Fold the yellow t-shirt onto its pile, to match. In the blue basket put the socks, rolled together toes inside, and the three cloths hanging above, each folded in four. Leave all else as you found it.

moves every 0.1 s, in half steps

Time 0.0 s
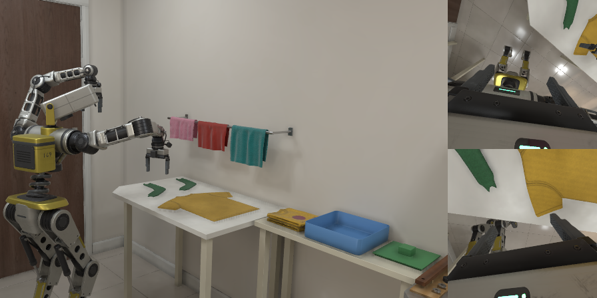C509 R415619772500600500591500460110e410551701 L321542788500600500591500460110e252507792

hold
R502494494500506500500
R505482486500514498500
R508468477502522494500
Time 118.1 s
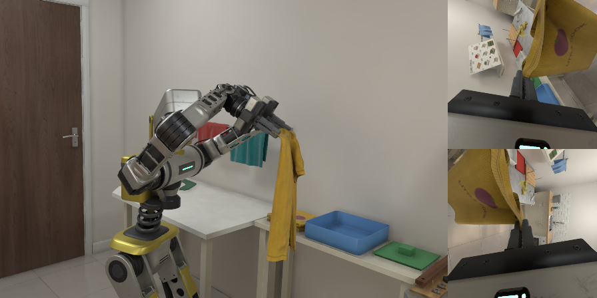C509 R547535552580550467547414481004e474530507 L560535582580550467454586520003e542533662

B508500500
B507500500
B506500500
B505500500
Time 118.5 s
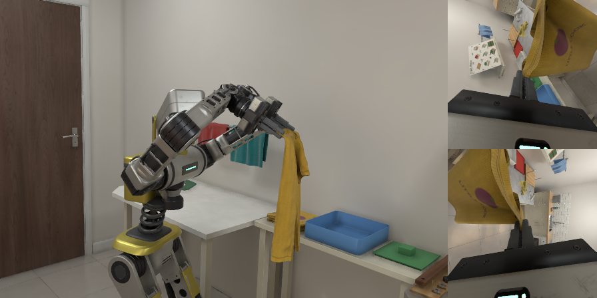C509 R550535550580550467547414481004e477530506 L562535580580550467453586520003e545533661

B504500500
B503500500
B502500500
hold
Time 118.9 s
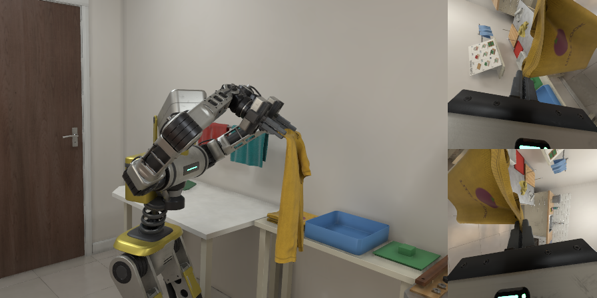C509 R551535550580550467547414481004e479530506 L563535580580550467453586520003e546533660

hold
hold
hold
hold
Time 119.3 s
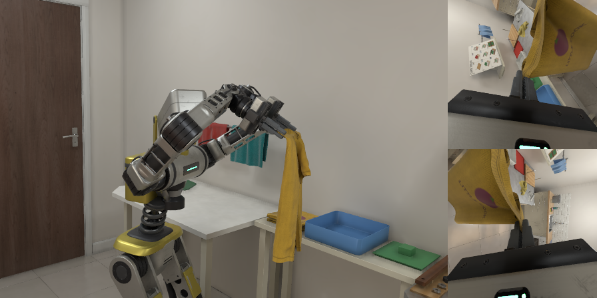C509 R551535550580550467547414481004e479530506 L563535580580550467453586520003e546533660

hold
hold
hold
hold
hold
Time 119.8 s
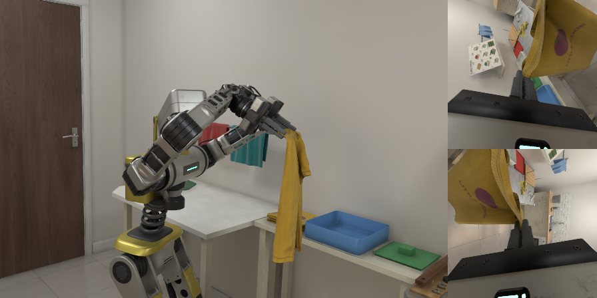C509 R551535550580550467547414481004e479530506 L563535580580550467453586520003e546533660

hold
hold
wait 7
B500500498
B500500488
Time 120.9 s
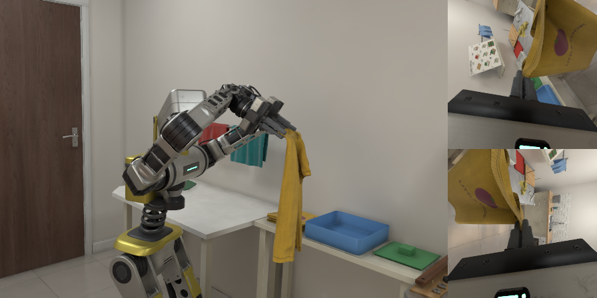C509 R551535550580550467547414481004e478530506 L563535580580550467454586520003e546533660

B500500472
R498500498 L498500498 B500500456
R498500496 L498500496 B500500443
B500500435
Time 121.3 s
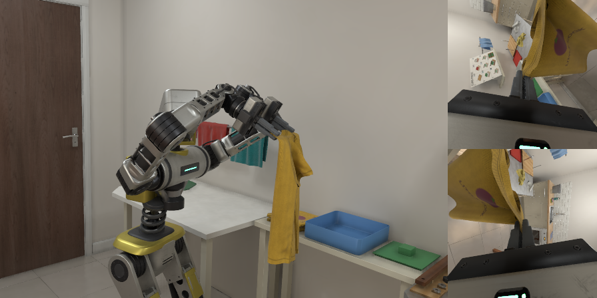C509 R543535538575550458544414476004e466530503 L559535567575551458456586525003e551533648

B500500432
R498500500 B500500434
B500500442
B500500455
